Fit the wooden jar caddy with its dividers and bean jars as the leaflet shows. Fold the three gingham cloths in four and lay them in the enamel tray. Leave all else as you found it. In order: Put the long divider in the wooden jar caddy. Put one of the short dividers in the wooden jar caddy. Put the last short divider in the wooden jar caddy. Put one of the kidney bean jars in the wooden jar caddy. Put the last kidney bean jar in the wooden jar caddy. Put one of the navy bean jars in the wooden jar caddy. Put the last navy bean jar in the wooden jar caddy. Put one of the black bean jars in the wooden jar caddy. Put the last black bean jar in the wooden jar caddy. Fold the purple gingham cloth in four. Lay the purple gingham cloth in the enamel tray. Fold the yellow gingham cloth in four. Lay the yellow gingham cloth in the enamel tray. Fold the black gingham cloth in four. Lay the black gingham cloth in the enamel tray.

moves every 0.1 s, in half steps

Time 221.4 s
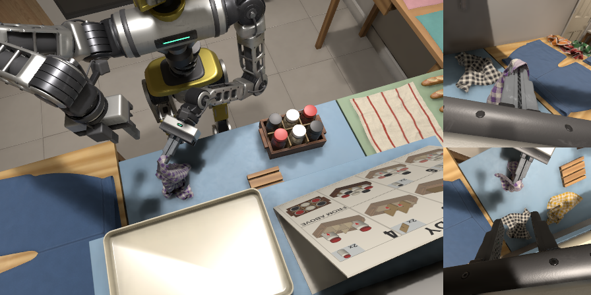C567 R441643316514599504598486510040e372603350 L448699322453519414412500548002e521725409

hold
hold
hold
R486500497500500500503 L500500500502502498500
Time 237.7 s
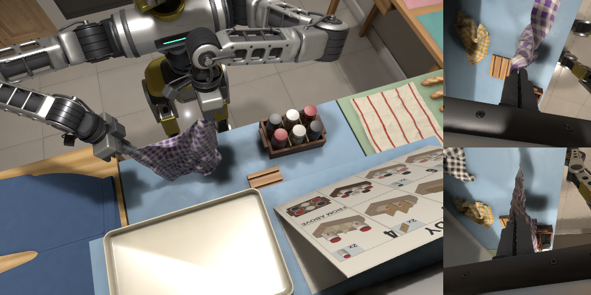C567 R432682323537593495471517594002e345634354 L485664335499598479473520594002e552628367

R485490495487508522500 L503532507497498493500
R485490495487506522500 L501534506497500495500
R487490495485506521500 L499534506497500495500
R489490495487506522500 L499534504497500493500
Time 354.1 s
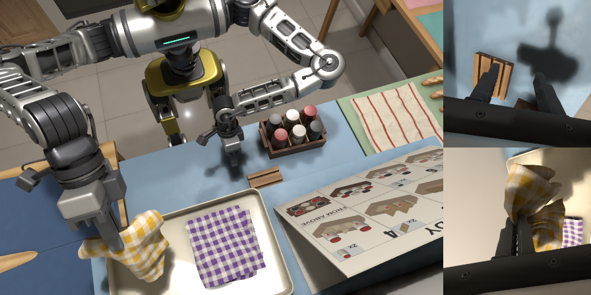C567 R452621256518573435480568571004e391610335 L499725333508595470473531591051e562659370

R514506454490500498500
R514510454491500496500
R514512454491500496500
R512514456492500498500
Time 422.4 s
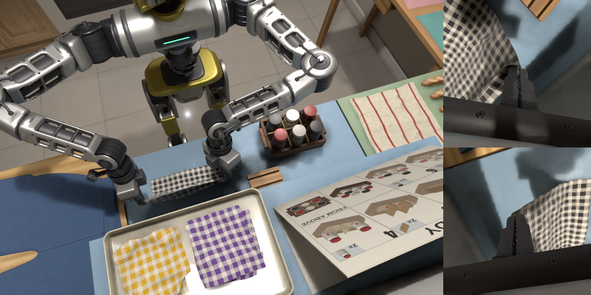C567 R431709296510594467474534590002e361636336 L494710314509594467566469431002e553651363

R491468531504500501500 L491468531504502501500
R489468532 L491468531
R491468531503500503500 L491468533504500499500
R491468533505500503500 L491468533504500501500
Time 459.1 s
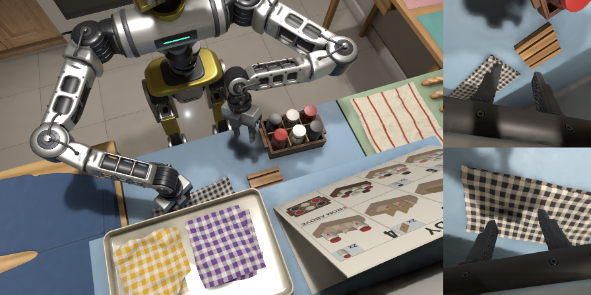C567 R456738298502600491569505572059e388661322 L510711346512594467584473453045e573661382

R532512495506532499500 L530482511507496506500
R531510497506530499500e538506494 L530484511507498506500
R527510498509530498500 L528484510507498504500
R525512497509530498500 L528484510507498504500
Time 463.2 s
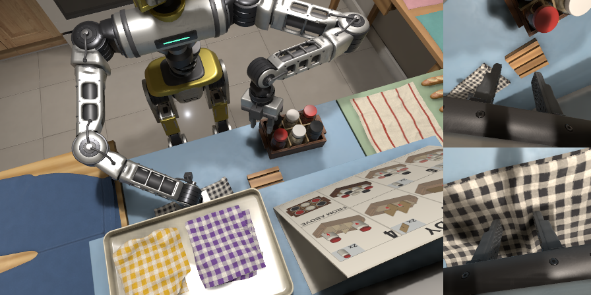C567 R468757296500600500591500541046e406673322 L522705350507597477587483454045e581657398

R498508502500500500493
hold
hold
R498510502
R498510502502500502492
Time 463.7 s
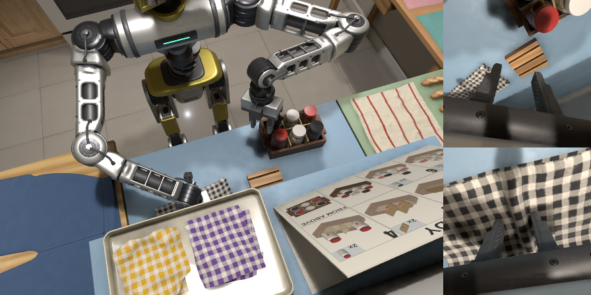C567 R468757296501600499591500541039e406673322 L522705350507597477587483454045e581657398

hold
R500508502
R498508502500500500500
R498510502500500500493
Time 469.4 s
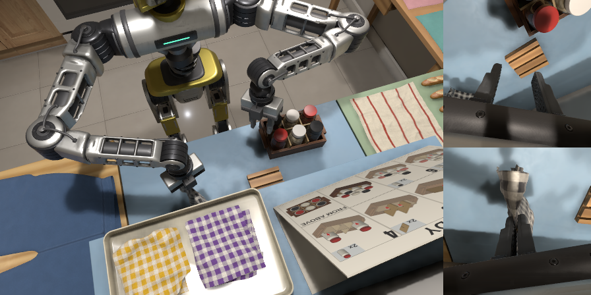C567 R466713308503600492580503560004e393650320 L522705350506597477587483454045e581657398

R500460529492476498500
R500458529492474500500
R500456527494474501500e493466505
R503458521494476501500e499470504
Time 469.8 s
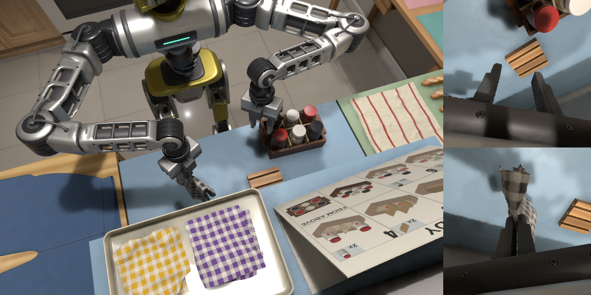C567 R466703314505599486567507574004e391644321 L522705350507597477587483454045e581657398

R503460513491476502500
R504458509491476504500
R505456505491476504500
R507456504491476504500
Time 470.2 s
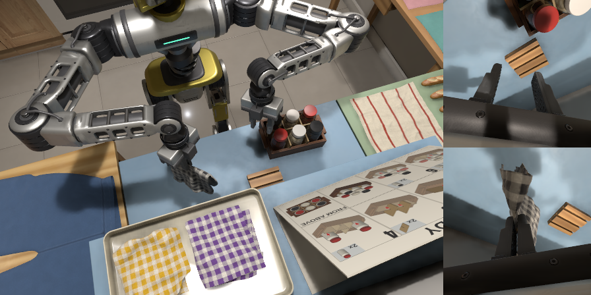C567 R467694317506598481552513584004e391639322 L522705350507597477587483454045e581657398

R507456504491476504500
R507454504489476504500
R505454503489476504500
R507456504491476504500
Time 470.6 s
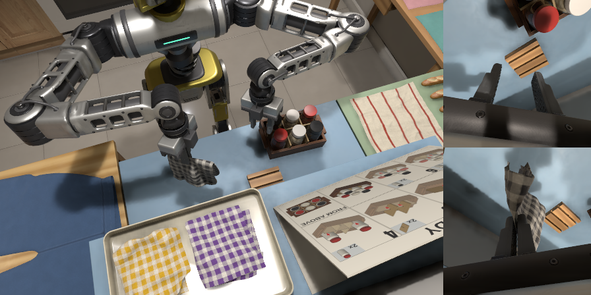C567 R468684317507596474535522591004e393633323 L522705350507597477587483454045e581657398

R507456504491476504500
R508454502491476504500
R508454500491476504500
R507452495489478504500
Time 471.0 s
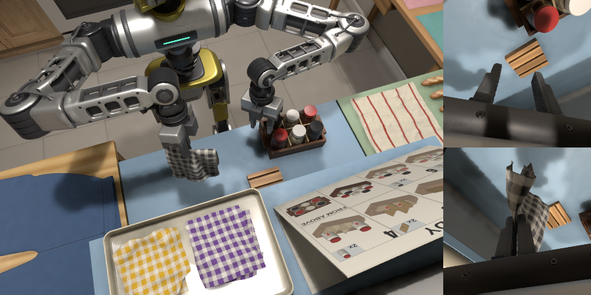C567 R470673318510595469517529594004e394628324 L522705350507597477587483454045e581657398

R510448492487480503500
R511448486487482505500
R512446482487484505500
R512446482489486504500e510470512
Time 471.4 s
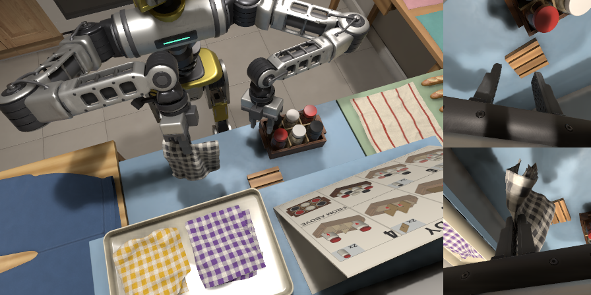C567 R472662315511591461503539592004e396623326 L522705350507597477587483454045e581657398

R512446482489486506500
R512446482487484505500
R512446482487484505500
R512446482487482505500
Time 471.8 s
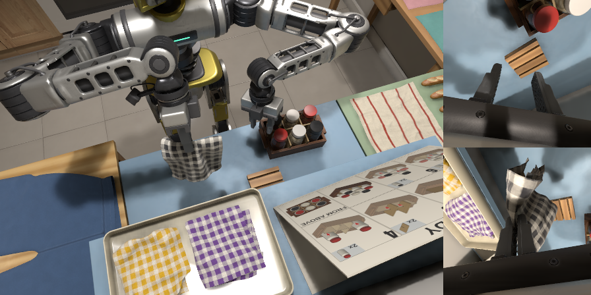C567 R475650311513588454490547588004e398617329 L522705350507597477587483454045e581657398

R513446480485482505500
R511448478487488503500
R511448478489494502500
R513448476490496500500
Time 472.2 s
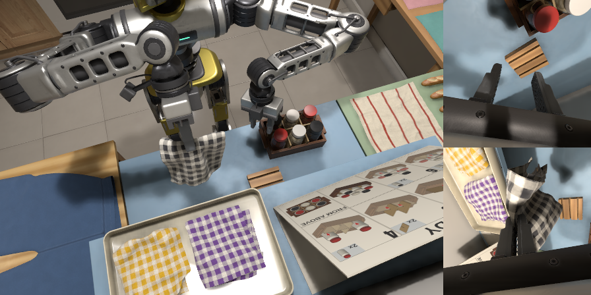C567 R477638307515584447481555582004e401613331 L522705350507597477587483454045e581657398

R512448474490496500500
R511454476492496500500
R509460479492496498500
R507468485492496498500
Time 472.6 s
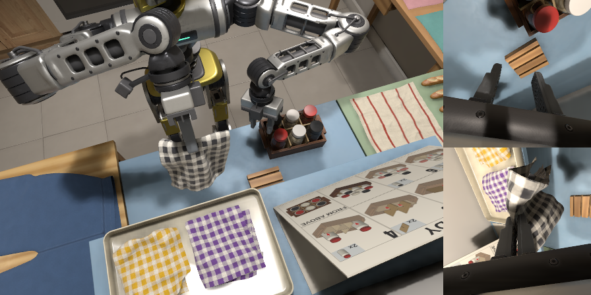C567 R480627301517580443479560577004e404610333 L522705350507597477587483454045e581657398

R505478489
R503490495
R500498498
hold
hold
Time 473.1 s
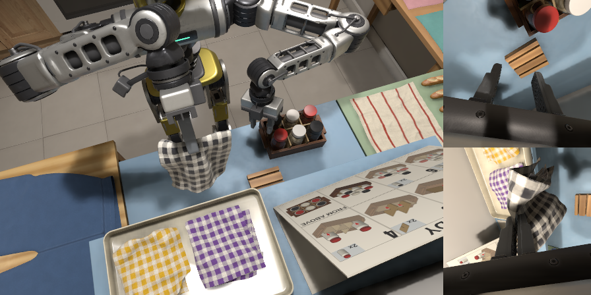C567 R481624300517579441478561576004e404609334 L522705350507597477587483454045e581657398

R500500500
hold
hold
hold
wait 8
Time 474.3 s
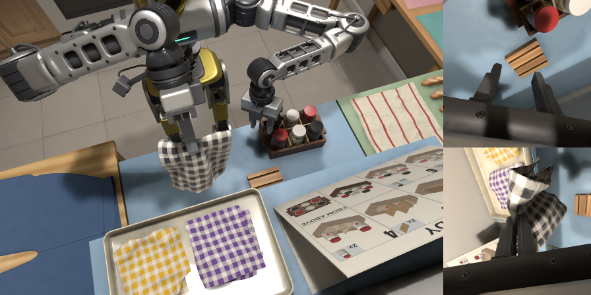C567 R481624300517579441478561576004e404609334 L522705350507597477587483454045e581657398

R500500498498500502500
R504496493496500501500
R505492485494500499500
R510488475493500496500
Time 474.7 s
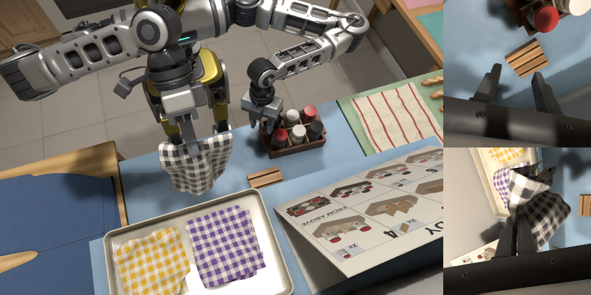C567 R481623297518577439479564574004e405609334 L522705350507597477587483454045e581657398

R512484466490500498500
R513482458486500497500
R516482454484500497500
R517484452486500497500
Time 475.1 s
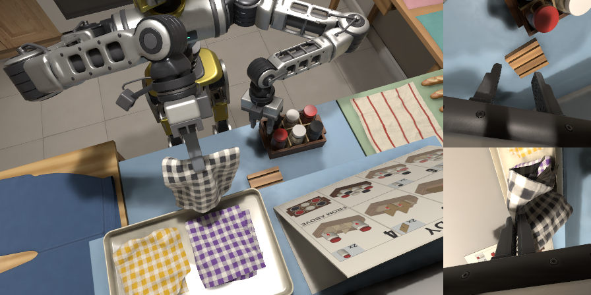C567 R485619288519570432480571568004e408609334 L522705350507597477587483454045e581657398

R515488450487500495500
R515492450489500495500
R515496450488500497500
R515498452488500497500
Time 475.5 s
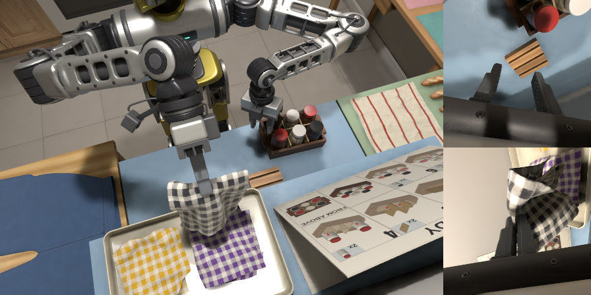C567 R488618277521564426482577561004e412611333 L522705350507597477587483454045e581657398

R515500452490500498500
R515502450490498498500
R515502450490498498500
R513500452491500496500
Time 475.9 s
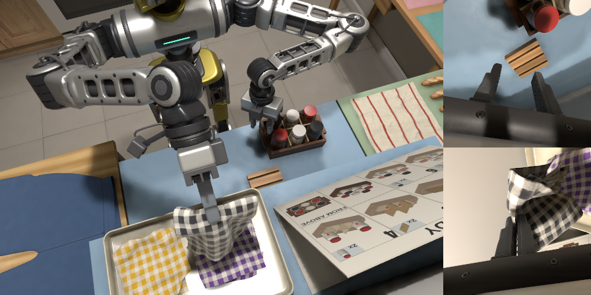C567 R491618266522558422483581556004e416613332 L522705350507597477587483454045e581657398

R514502454489500495500
R515506452488500497500
R515510452492500498500
R514510454493500496500
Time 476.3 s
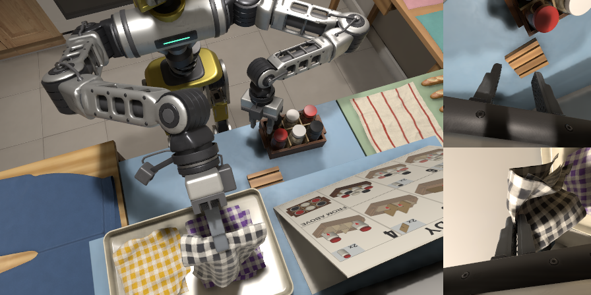C567 R494620255523553418485585551004e421617331 L522705350507597477587483454045e581657398

R512512454492500498500
R512514454492500498500
R514514456492500498500
R513514458492500498500
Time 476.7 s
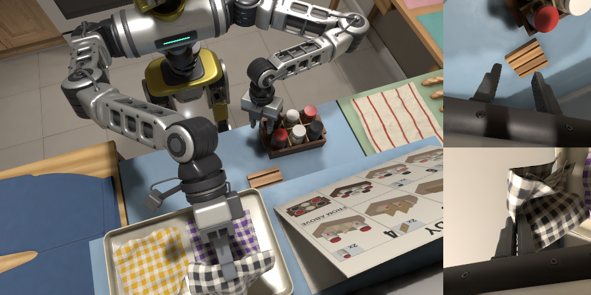C567 R497623245524548415486588546004e428621331 L522705350507597477587483454045e581657398

R510512463494500499500
R508510471496500499500
R506506481497500497500
hold
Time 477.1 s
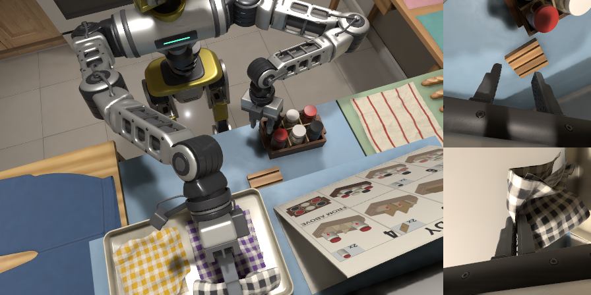C567 R499625239524545414488589544004e435624332 L522705350507597477587483454045e581657398

R500500498
hold
hold
hold
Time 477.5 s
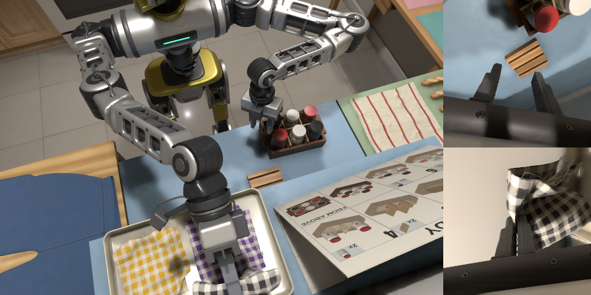C567 R499625239524545414488589543004e435624332 L522705350507597477587483454045e581657398

hold
R500498500
hold
hold
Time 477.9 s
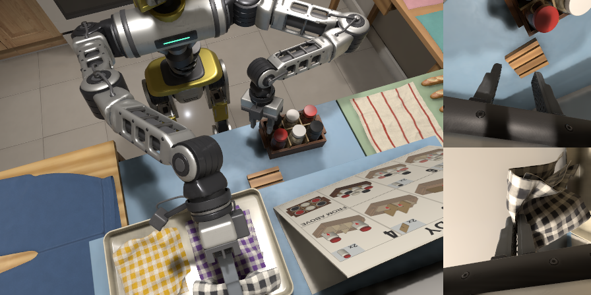C567 R499625239524545414488589543004e435624332 L522705350507597477587483454045e581657398

hold
hold
hold
hold
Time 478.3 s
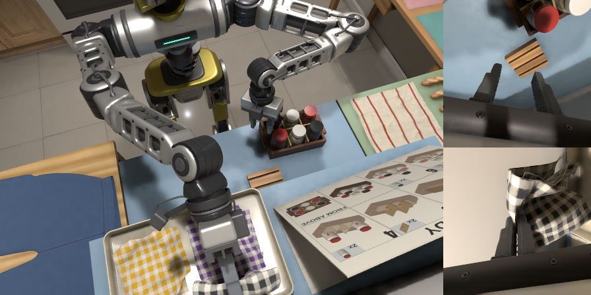C567 R499625239524545414488589543004e435624332 L522705350507597477587483454045e581657398

hold
hold
hold
hold
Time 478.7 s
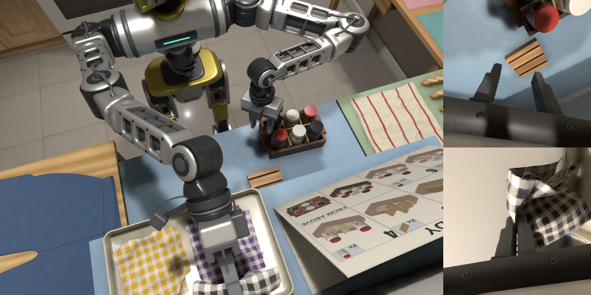C567 R499625239524545414488589543004e435624332 L522705350507597477587483454045e581657398

hold
hold
hold
hold
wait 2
